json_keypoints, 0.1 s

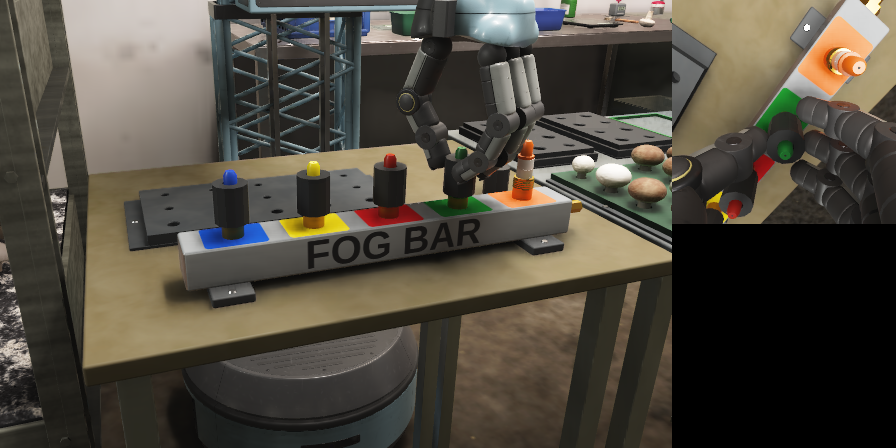R 815 -3 108, 0 0 -100, 80 60 0, 27, tips 0 -25 176, 30 18 177, 0 25 179, -30 18 177. Camera 1384 -300 293, -89 25 -39, 27 96 0
{"arm": {"points": [814.4, -3.1, 228.0, 795.6, -17.3, 108.0, 833.5, 10.9, 108.0], "thumb": [0.0, -25.0, 175.7], "index": [30.3, 18.3, 176.7], "middle": [0.0, 25.5, 178.6], "ring": [-30.3, 17.5, 176.5]}}

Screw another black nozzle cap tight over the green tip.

{"arm": {"points": [816.5, -3.8, 226.8, 800.8, -6.9, 106.8, 832.3, -1.0, 106.8], "thumb": [0.0, -16.6, 173.1], "index": [30.3, 19.2, 176.7], "middle": [0.0, 14.9, 175.6], "ring": [-30.3, 18.3, 176.4]}}
